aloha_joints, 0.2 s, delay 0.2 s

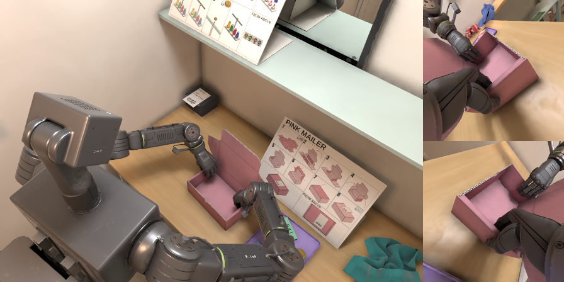R joints 46 38 -74 80 73 -52 -43, 492 -154 892, 1 -23 -97, 21 95 -22, 5, tips 13 30 103, 17 46 103, 4 47 103, -11 46 102, -23 48 91. L joints 49 14 -61 47 86 -66 -88, 542 57 898, 7 2 -100, 22 97 4, 4, tips 12 -32 101, 16 -48 103, 4 -49 102, -10 -50 102, -23 -53 92. Torso joints 903. Base. Camera -95 -419 2052, 53 37 -77, 57 -82 0
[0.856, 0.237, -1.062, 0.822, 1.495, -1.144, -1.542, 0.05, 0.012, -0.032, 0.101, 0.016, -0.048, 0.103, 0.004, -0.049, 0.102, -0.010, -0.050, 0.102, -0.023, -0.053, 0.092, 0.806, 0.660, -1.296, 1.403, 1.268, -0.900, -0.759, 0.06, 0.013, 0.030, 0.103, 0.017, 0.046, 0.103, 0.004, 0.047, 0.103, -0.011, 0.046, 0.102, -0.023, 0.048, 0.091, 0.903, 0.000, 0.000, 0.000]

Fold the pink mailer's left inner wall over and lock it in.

[0.854, 0.231, -1.060, 0.810, 1.499, -1.141, -1.551, 0.01, 0.016, -0.056, 0.090, 0.016, -0.034, 0.097, 0.004, -0.041, 0.099, -0.009, -0.045, 0.100, -0.023, -0.049, 0.092, 0.813, 0.662, -1.294, 1.415, 1.267, -0.909, -0.751, 0.00, 0.013, 0.029, 0.103, 0.017, 0.047, 0.103, 0.004, 0.048, 0.103, -0.011, 0.048, 0.102, -0.023, 0.049, 0.091, 0.903, 0.000, 0.000, 0.000]
